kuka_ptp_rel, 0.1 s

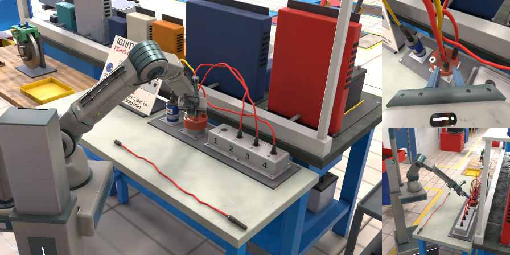R joints 89 44 48 110 25 7 -79, 502 -407 138, 70 -8 -71, -10 -99 2, 30. Torso joints 531. Base. Camera -1117 -478 983, 87 5 -49, 6 -100 1

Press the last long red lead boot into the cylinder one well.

PTP_REL {A1 1.25, A2 -3.81, A3 -1.40, A4 1.03, A5 -1.21, A6 3.61, A7 0.27}
